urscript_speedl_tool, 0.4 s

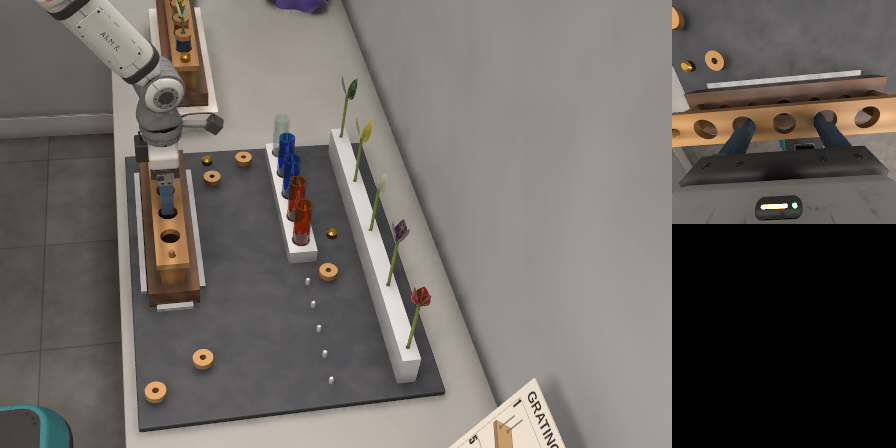R -201 1043 1108, 1 100 1, 20 1 -98, 85. Base. Camera 1154, 7 70 71, 100 -9 0

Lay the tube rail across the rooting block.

speedl(in_tool([0.000, 0.000, 0.000, 0.01, 0.00, 0.00]), a=5)
rq_move(24)
set_base([0.000, 0.000, 0.000])
